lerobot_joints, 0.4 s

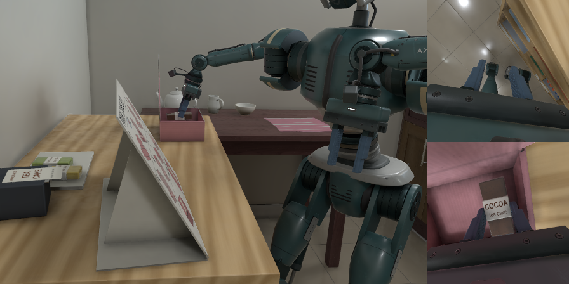R joints 85 146 -99 102 94 -58 -9, 54 -678 64, 26 -20 -94, -59 -80 1, 43. L joints 115 50 -106 138 92 -79 87, 333 158 148, 20 -1 -98, 0 -100 0, 44. Torso joints 383. Base. Camera 1057 514 405, -68 -68 -28, -72 70 3
{"right_j1.pos": 84.8, "right_j2.pos": 146.2, "right_j3.pos": -99.5, "right_j4.pos": 102.4, "right_j5.pos": 94.3, "right_j6.pos": -57.9, "right_j7.pos": -9.0, "right_grip.pos": 40, "left_j1.pos": 115.5, "left_j2.pos": 49.7, "left_j3.pos": -106.1, "left_j4.pos": 138.1, "left_j5.pos": 92.2, "left_j6.pos": -79.5, "left_j7.pos": 86.8, "left_grip.pos": 40, "t1.pos": 383.2, "forward.pos": 0.0, "left.pos": 0.0, "turn_left.pos": 0.0}

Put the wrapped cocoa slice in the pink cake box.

{"right_j1.pos": 87.9, "right_j2.pos": 146.1, "right_j3.pos": -105.0, "right_j4.pos": 101.5, "right_j5.pos": 91.8, "right_j6.pos": -53.3, "right_j7.pos": -9.7, "right_grip.pos": 39, "left_j1.pos": 114.8, "left_j2.pos": 49.6, "left_j3.pos": -106.6, "left_j4.pos": 138.3, "left_j5.pos": 91.1, "left_j6.pos": -79.1, "left_j7.pos": 87.1, "left_grip.pos": 40, "t1.pos": 388.0, "forward.pos": -0.2, "left.pos": -0.2, "turn_left.pos": 0.0}
